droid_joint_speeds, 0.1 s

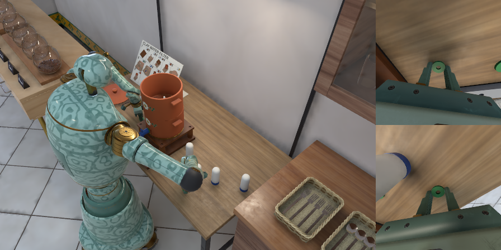R joints 84 73 -123 118 -130 62 66, 303 -348 13, -10 6 -99, -50 -87 0, 31. L joints 89 48 -124 109 -135 57 -150, 424 237 13, 10 -6 -99, 50 87 0, 30. Torso joints 277. Base. Camera -256 -1067 1429, 44 54 -72, 77 -64 -1

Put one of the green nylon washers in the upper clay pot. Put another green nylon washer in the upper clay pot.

[0.37, 0.36, 0.08, 0.45, 0.01, 0.52, -0.26, 0.79, 0.34, 0.18, -0.01, 0.37, 0.08, 0.25, -0.08, 0.78, 0.000, 0.000, 0.000, 0.00]
